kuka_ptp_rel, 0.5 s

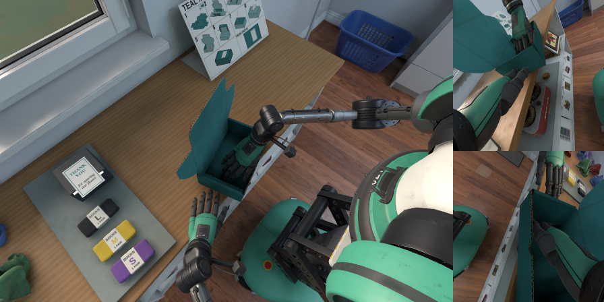R joints 31 23 -50 104 44 -82 -23, 382 -12 796, -5 -26 -97, 23 94 -26, 30, tips 56 104 74, 26 143 98, 5 156 99, -17 145 98, -40 123 85. L joints -22 57 -2 118 82 -43 -48, 348 239 786, 8 -12 -99, -56 81 -14, 29, tips 55 -104 74, 27 -143 97, 4 -153 102, -18 -145 98, -40 -123 86. Torso joints 282. Base. Camera 248 317 1545, 27 -37 -89, -77 -64 3

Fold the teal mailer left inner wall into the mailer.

R: PTP_REL {A1 0.40, A2 -0.19, A3 -0.04, A4 -0.39, A5 0.53, A6 -0.04, A7 -0.85}
R: GRIP(15.3)
R: SET_index({index_x 0.9, index_y 1.4, index_z -1.2})
R: SET_middle({middle_x -1.2, middle_y -3.6, middle_z 2.1})
L: PTP_REL {A1 -2.51, A2 -1.59, A3 -0.88, A4 3.85, A5 -8.88, A6 2.97, A7 8.79}
L: GRIP(29.6)
